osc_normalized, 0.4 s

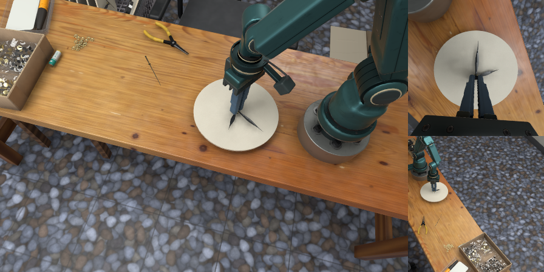R 224 10 760, -1 0 -100, 55 84 0, 6. Camera 229 371 1293, 8 -45 -89, -97 -25 4

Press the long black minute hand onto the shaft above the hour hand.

[-0.005, 0.004, 0.075, 0.002, 0.003, 0.000, 0.80]
